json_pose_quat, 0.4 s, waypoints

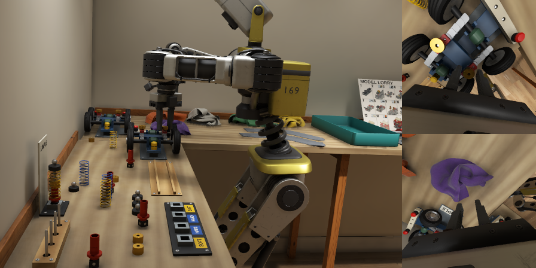R 290 -480 151, 0 0 -100, -81 59 0, 29. L 307 -167 92, 0 0 -100, -79 -62 0, 34. Base. Camera 291 1311 384, -8 -98 -21, -100 6 7
{"right": {"position": [0.290, -0.480, 0.151], "rotation": [0.001, -0.455, 0.890, -0.001], "gripper": 0.029}, "left": {"position": [0.307, -0.167, 0.092], "rotation": [0.001, 0.900, -0.437, 0.000], "gripper": 0.034}, "base": [0.000, 0.000, 0.000]}

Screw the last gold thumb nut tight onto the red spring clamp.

{"right": {"rotation": [-0.001, -0.457, 0.890, 0.000]}, "left": {"position": [0.298, -0.167, 0.122], "rotation": [0.001, 0.899, -0.438, 0.000]}}
